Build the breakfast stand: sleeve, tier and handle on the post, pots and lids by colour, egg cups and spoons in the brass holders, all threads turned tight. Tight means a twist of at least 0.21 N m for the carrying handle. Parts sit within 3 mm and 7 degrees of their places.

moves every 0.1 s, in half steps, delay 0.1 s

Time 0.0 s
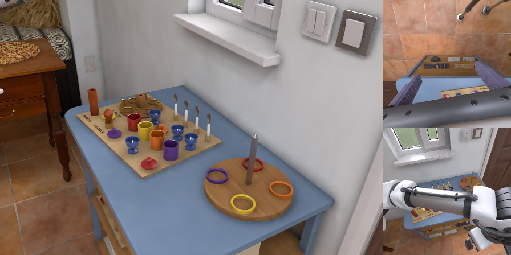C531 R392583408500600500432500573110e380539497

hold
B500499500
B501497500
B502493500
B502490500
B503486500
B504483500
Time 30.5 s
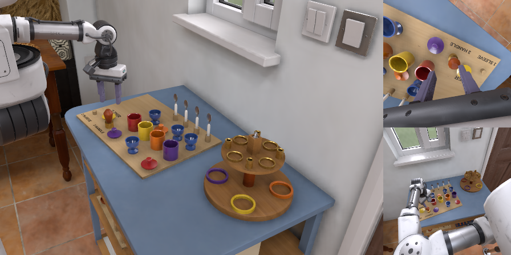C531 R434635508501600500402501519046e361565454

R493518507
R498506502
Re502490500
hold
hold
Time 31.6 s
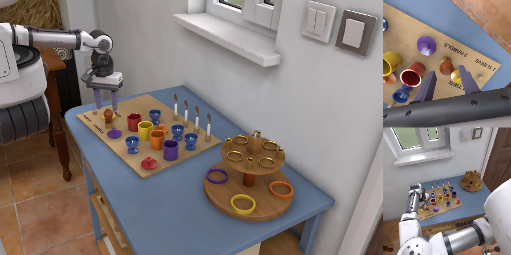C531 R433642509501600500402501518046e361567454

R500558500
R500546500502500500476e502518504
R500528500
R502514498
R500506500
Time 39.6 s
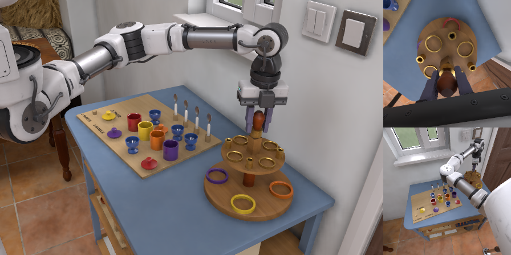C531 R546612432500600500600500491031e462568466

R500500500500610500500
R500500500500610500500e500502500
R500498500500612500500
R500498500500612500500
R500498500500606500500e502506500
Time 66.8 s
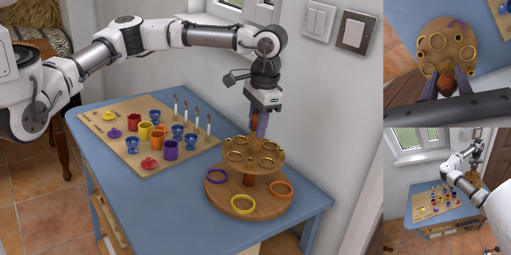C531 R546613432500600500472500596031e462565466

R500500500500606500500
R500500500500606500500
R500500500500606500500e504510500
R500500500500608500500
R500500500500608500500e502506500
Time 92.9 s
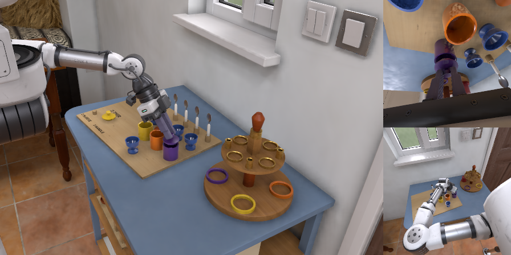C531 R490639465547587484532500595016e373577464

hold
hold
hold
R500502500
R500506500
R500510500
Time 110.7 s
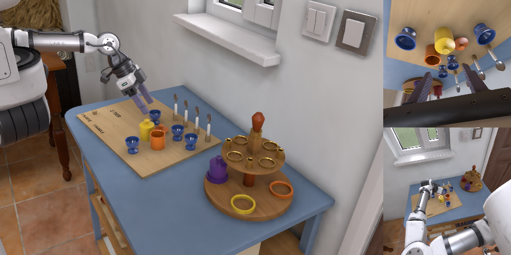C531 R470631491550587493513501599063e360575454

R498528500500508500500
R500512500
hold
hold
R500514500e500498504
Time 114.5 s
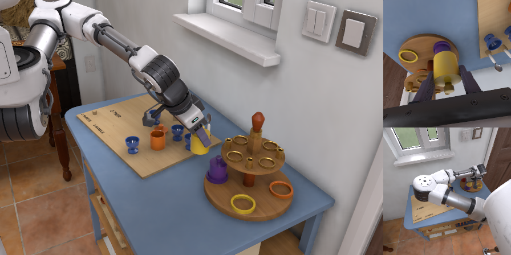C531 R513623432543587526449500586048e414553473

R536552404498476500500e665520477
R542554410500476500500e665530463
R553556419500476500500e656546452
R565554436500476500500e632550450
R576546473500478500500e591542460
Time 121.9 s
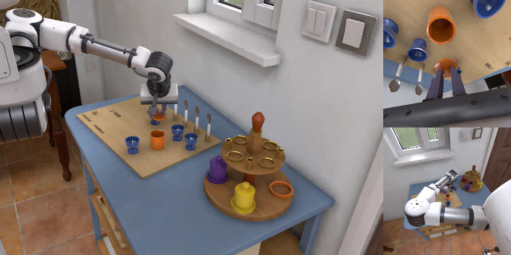C531 R479634491494587549401501486016e393564472

R496516428500466502500
R498534458500480500500
R500536482500492500500
R500524498
hold
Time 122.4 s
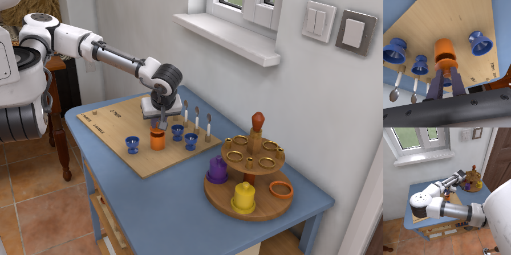C531 R478639479484587547406501467016e402567475

hold
hold
R500502498
R500506498
R500510498
R500512500
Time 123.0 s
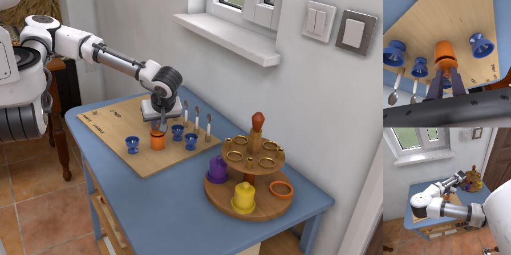C531 R478640479484587547406501467016e403568475

R500512500
R500512500
R500508500500500500540e504496500
R500504500500500500540e504496500
R500502500500500500540
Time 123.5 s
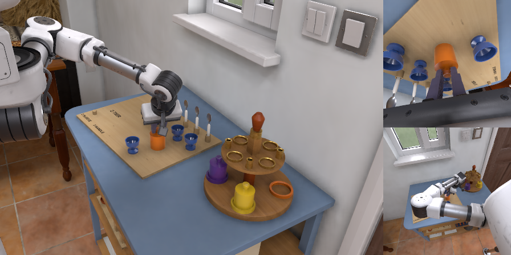C531 R478642479484586548406501467016e403569475

R500502500500500500540
R500502500500500500540
R500500500500500500536
R500500500
hold
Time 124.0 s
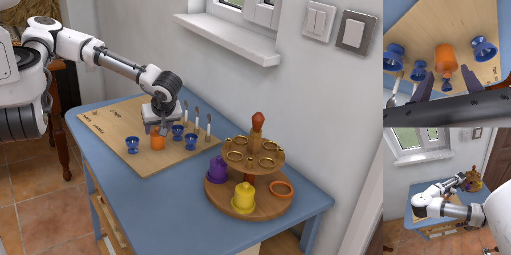C531 R478643479484586548406501467056e403569475

hold
hold
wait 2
R500514502
R498528504
R498536504
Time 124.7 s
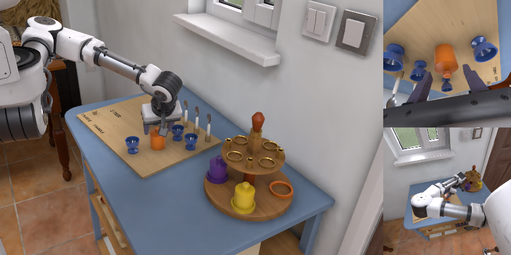C531 R478645479484586548406501467063e403571475

R498532504500500500475
R500524504
R500514502
hold
hold
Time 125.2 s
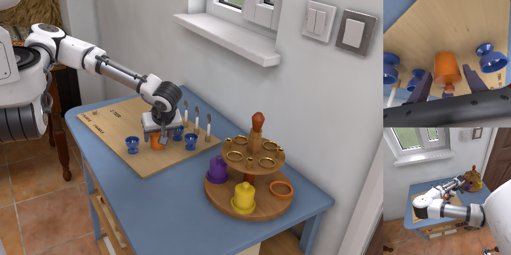C531 R478651480484586548406500467063e404574475

hold
hold
hold
hold
hold
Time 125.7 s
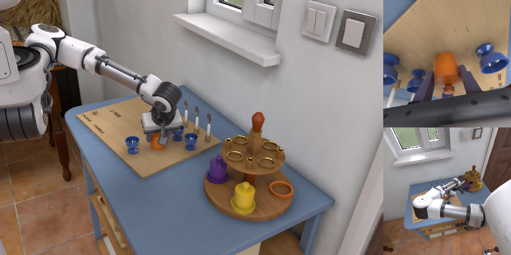C531 R478651480484586548406501467049e404574475

R503474494e502478500
R511448485500498500500
R527426463500494500500
R541420444500490500500e562450500
R552420431500490500500e586430494
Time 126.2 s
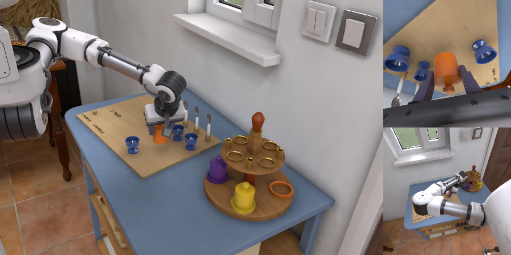C531 R483638473483587547407501464049e410566476

R556424427500492500500e593420486
R557428423500492500500e593426480
R559430422500490500500e592444478
R561434422500490500500e590464478
R561438420500490500500e590476476
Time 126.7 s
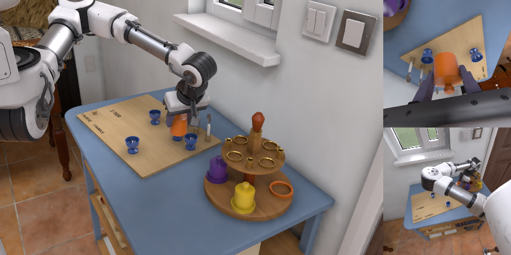C531 R498619453479587545410501456049e434550471

R563442420500492500500e592478470
R567446420500492500500e595478461
R571454417500490500500e596482455
R575464417500490500500e598484447
R579476419500492500500e594470433
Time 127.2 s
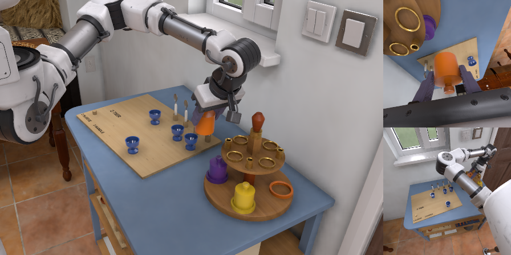C531 R516606432475587543414501448049e459545461

R583486420500492500500e594478427
R587498422500492498500e594500427
R590510424500492498500e592520428
R590524428500492500500e588528424
R588536432500490500500e581520414
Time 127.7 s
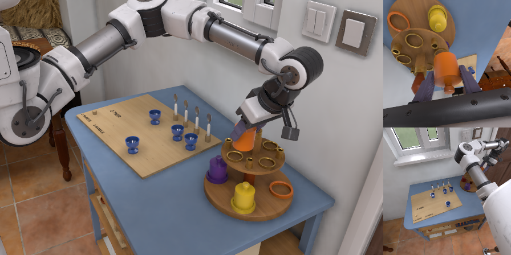C531 R539606412471587541419500442049e483546442

R589548440500490498500e575526413
R590556446500492498500e569540414
R587566458500492498500e562546412
R586574472500492498500e554554413
R576580501500492498500e542564432
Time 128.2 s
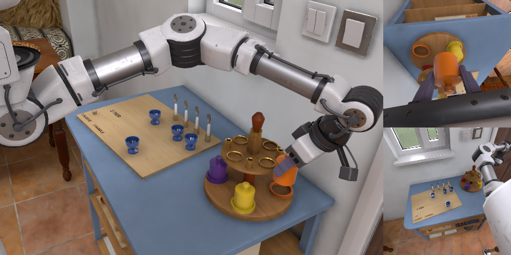C531 R560619400468587538424500435049e499553423

R561586533500492500500
R534582567500492498500
R510572589500492498500
R493554599500492498500
R484542592500492500500e482514550
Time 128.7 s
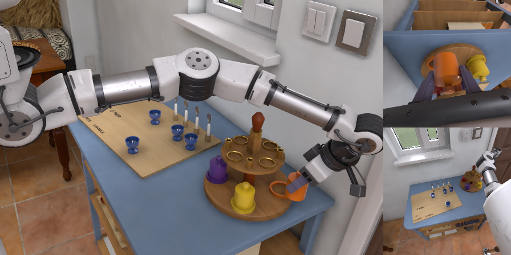C531 R569640415465587535430500429049e504570418

R484528570
R486516545
R492508523
hold
hold
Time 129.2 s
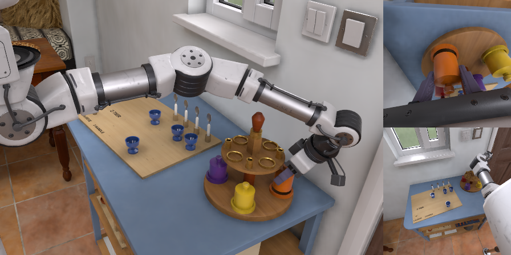C531 R567644426465587534431501428049e501571425

hold
R500500500
R500504500
R500508500
R500510500
R500510500
R500510500
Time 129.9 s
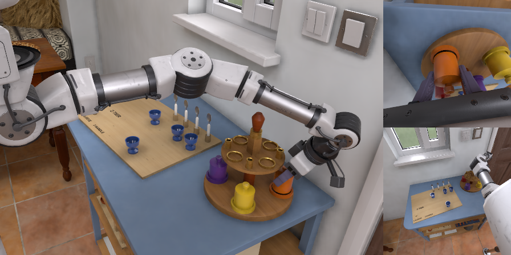C531 R567646426465587534431501428049e502572425

R500510500
R500510500
R500508500500498500514
hold
R500504500500500500500
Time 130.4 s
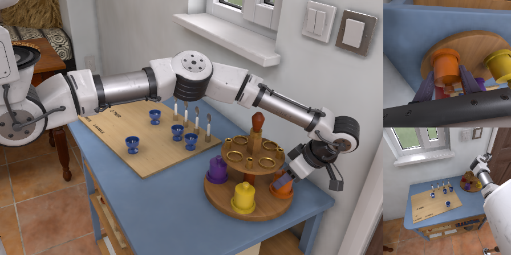C531 R567648426464587534431501427049e502574424

hold
hold
hold
hold
hold
R509480487500504500500
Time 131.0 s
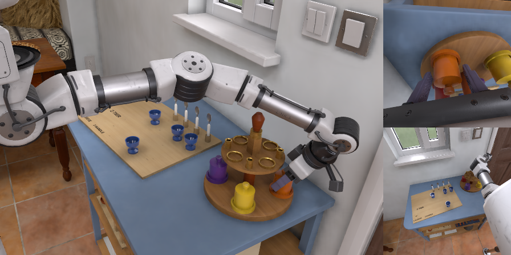C531 R566649426465587534431501428063e502574424

R518456472498508498495
R528430457496512496500e508464473
R532416453496514496500e507454465
R527406467496516496500
R518404494493518495500
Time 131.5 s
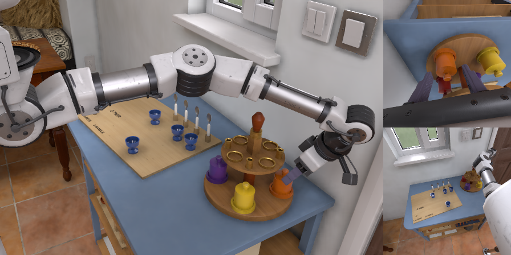C531 R572634417470589535425501434058e503565418

R501418538493520495500
R485436574494520497500
R475454597494518497500e448452575
R469464603494518497500e442456575
R465474602494518497500e440464574
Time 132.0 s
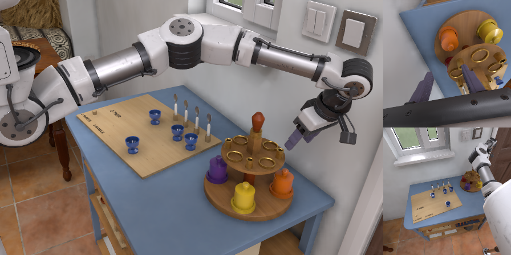C531 R570616432480592535415501448058e492552434

R459480600494520497500
R450488597494520497500
R440494592492518499500
R429504583492518499500e411502580
R420512575494520499500e403508579
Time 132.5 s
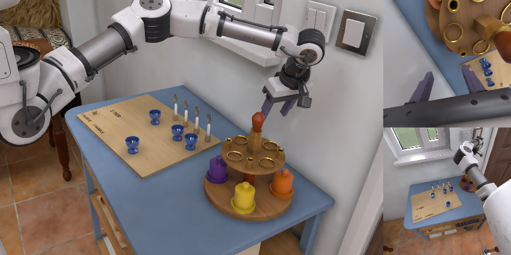C531 R557612457488594532407500464058e472547454

R413520564494520497500e396520578
R408524552492518499500e393520566
R403532541492518499500e394514554
R403538533492518499500e393510544
R400542527494512501500e397508533
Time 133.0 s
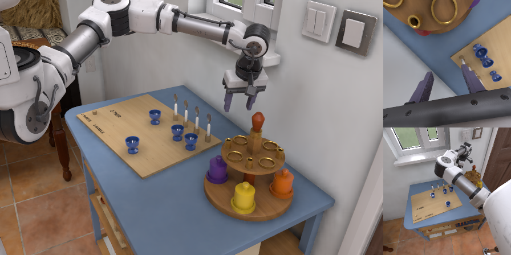C531 R533618471495596528402501481058e444551469

R400546527496506500500e404510525
R404552525e409516520
R412558524500502500500e419518515
R433568516e445524511
R457572510e471530509
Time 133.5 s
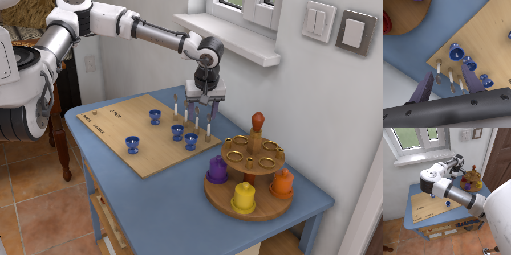C531 R509632477497597526401501486058e422555474

R482560504e493528507
R494542503
R500522500
hold
hold
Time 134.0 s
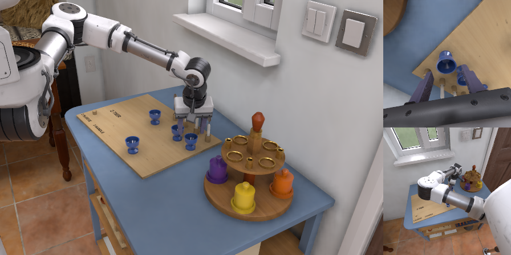C531 R505643478497597526401501486058e421560475

hold
R500512502
R500524502
R500532500
R500530498500500500476
R500520500
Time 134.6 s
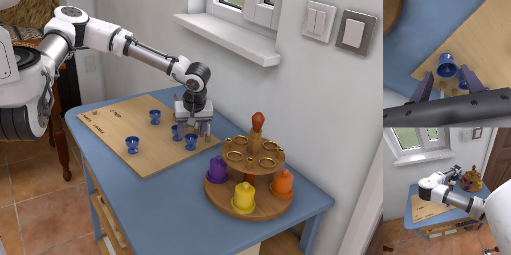C531 R505648478497597526401501486058e422564476

R500512500
hold
hold
hold
hold
R497480492e500480496
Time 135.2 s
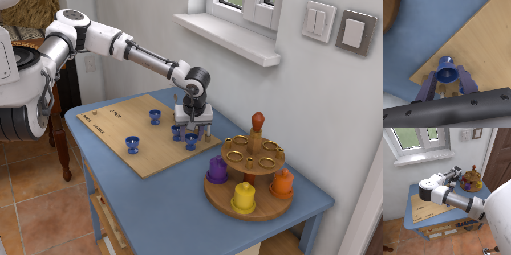C531 R505650479497596526401501486043e422564476

R496458480500504500500
R492440455500508500500
R485438427500510500500
R480444411500512500500e493456489
R479452403498512502500
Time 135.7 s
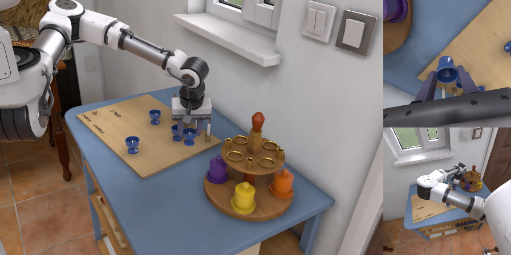C531 R503637465499596526400501492043e419555474

R479458399498512502500
R481462395500512500500e514494497
R487462395500512500500e524510502
R499460398498512500500
R520456404498512500500
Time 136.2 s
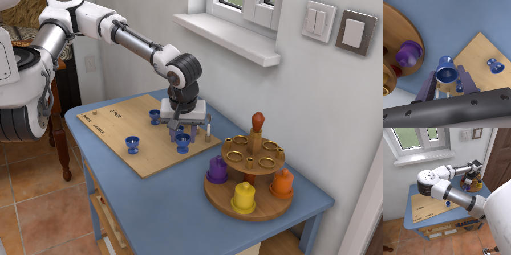C531 R499626438502597526400501503043e424552473

R538452412500512500500
R562452428500512502500e592474476
R579454445500512500500e592476470
R593456464500512500500e586484468
R601460479500514500500e578494469
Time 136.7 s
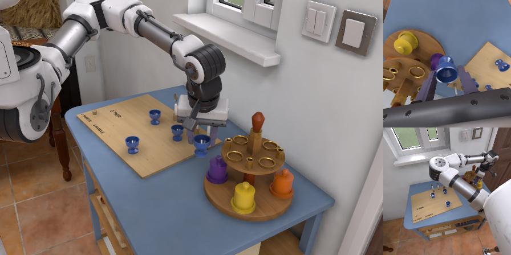C531 R516614421504597526401500514043e447547467

R608464490500514500500e574498469
R608470494500512498500e571500466
R610482496500512498500e571506464
R606496499500512498500e569514464
R590520498500512498500
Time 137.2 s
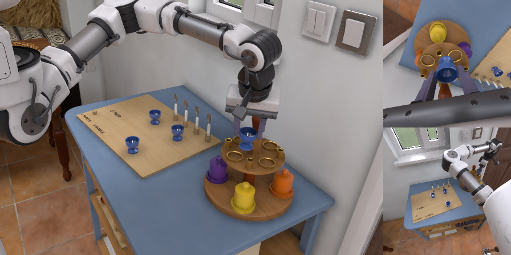C531 R544608419506597525403500525043e466548458

R566544500500510498500
R536550501
R514540501
R502522502
hold
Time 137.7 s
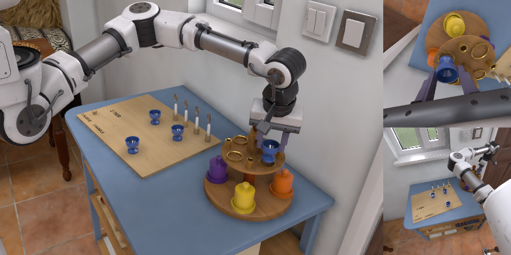C531 R553617419508597524404501529043e473554456

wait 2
R498502500
R498506500
R500510500
R500512500
R500512500
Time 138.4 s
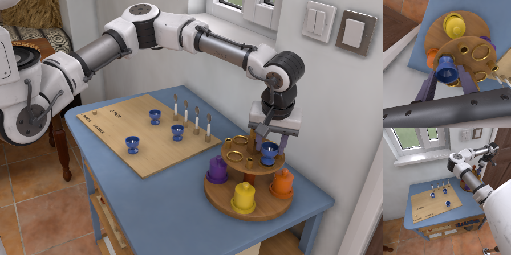C531 R553619419508597524404501529043e473555456

R500512500
R500508500500500500515e502498498
R500504500
hold
hold
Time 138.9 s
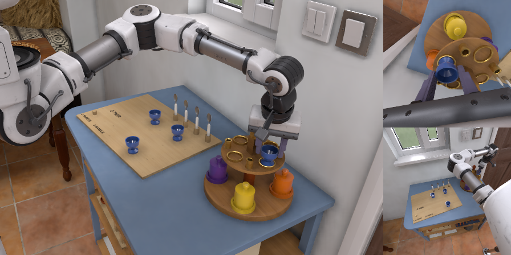C531 R553621419508597524404501529052e473556456

hold
hold
R500500500
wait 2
R498476500
R490454503
R457452512496502502500
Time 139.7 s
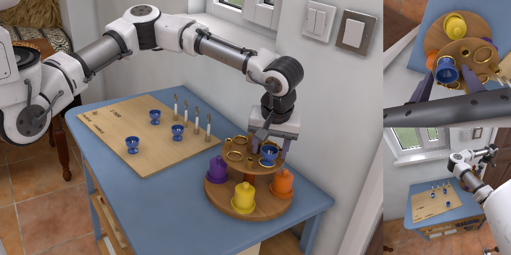C531 R553618420508597524404501529058e472554456

R422470523492502503500e429480540
R402494529492502503500e410488550
R396510529492502503500e404500551
R394522530490504505500e404512547
R394526532490504505500e397516543
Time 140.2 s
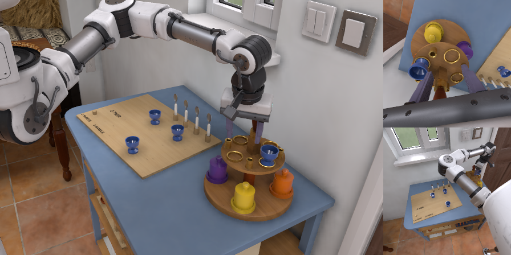C531 R531614425507598518405501531058e450552468

R397528535490502505500e395520538
R399528537490502505500e392522530
R401528543490502505500e384524524
R404528547492502505500e383526516
R406528553492502505500e378528509
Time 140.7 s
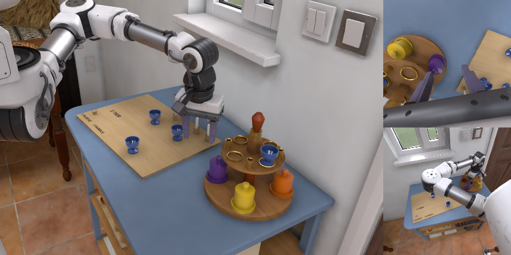C531 R505621435504599510406501534058e420558475

R409528556490502505500e377530499
R413528560490502505500e383530490
R415528564492504505500e388526482
R418528570494502503500e395522473
R420530571494502503500
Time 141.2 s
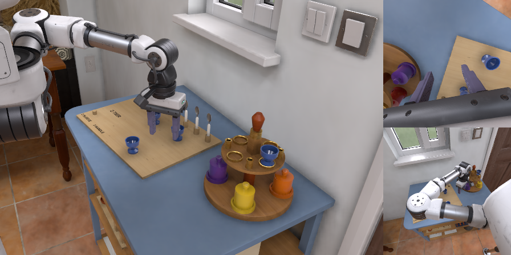C531 R482629450501600503407500536058e390565471

R424532571
R426538569
R435542562e435522468
R446546551e455514474
R467542531e473514484
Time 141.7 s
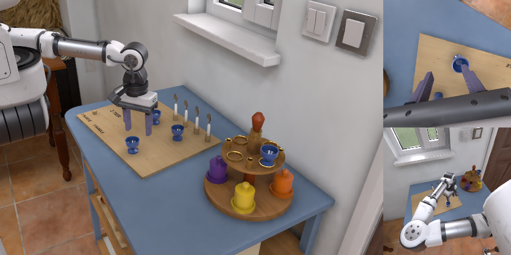C531 R464637466501600500407501537058e373571463

R483534516
R495518507
hold
R502500500
hold
